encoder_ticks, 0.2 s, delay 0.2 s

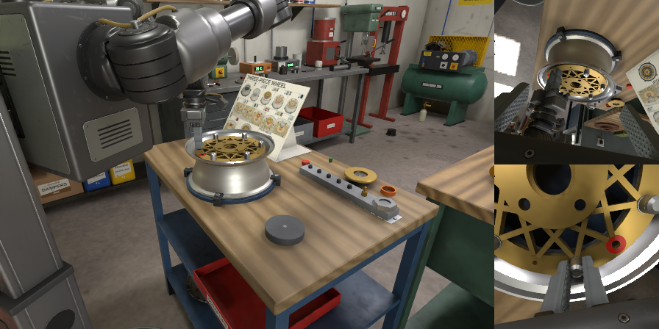R joints 106 10 -112 121 -66 4 79, 411 -82 136, 0 0 -100, -87 -50 0, 16. L joints 104 33 -92 89 -66 41 51, 535 110 306, -21 -60 -77, 94 -33 0, 110. Torso joints 796. Base. Camera -295 -621 477, 80 42 -43, 46 -89 -1
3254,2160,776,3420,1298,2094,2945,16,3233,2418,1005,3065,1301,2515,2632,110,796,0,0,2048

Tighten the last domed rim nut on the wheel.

3235,2166,802,3416,1267,2093,3527,0,3233,2417,1005,3065,1301,2515,2632,110,796,0,0,2048
